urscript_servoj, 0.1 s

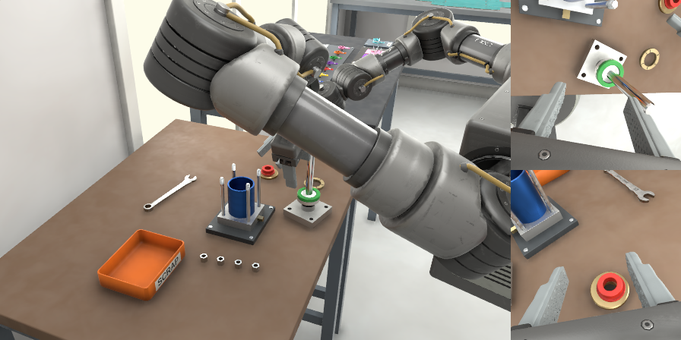R joints 93 35 -119 95 -3 14 -97, 610 -60 56, 22 84 -50, 97 -26 0, 63. L joints 123 27 -109 126 -51 13 26, 438 84 158, 9 -32 -94, 20 -92 34, 64. Torso joints 638. Base. Camera -3 776 658, 53 -67 -53, -78 -62 0
servoj([1.6270, 0.6038, -2.0798, 1.6511, -0.0583, 0.2433, -1.7005]) # right
rq_move(109) # right
servoj([2.1514, 0.4641, -1.9096, 2.2049, -0.8908, 0.2183, 0.4600]) # left
rq_move(107) # left
set_torso([0.638])
set_base([0.000, 0.000, 0.0000])

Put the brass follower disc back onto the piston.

servoj([1.5957, 0.5960, -2.0827, 1.6114, -0.0429, 0.2588, -1.7225]) # right
